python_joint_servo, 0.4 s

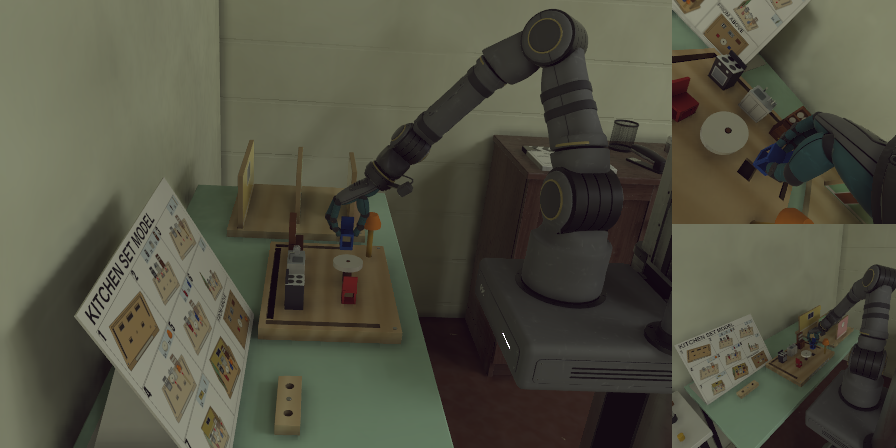R joints 80 25 40 123 48 13 -90, 412 -227 87, 2 -2 -100, 100 -4 2, 22, tips 13 23 104, 18 57 105, 4 58 105. Torso joints 542. Base. Camera 502 931 621, -5 -91 -41, -100 3 6
arm.servo_j([1.400, 0.435, 0.690, 2.143, 0.835, 0.232, -1.575])
arm.gripper.move(0.022)
arm.move_thumb(0.013, 0.023, 0.104)
arm.move_index(0.018, 0.057, 0.105)
arm.move_middle(0.004, 0.058, 0.105)
torso.move(0.542)
base.move(0.000, 0.000, 0.000)

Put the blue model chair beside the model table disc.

arm.servo_j([1.438, 0.521, 0.729, 2.147, 0.847, 0.162, -1.644])
arm.gripper.move(0.007)
arm.move_thumb(0.013, 0.032, 0.101)
arm.move_index(0.017, 0.049, 0.103)
arm.move_middle(0.004, 0.055, 0.104)
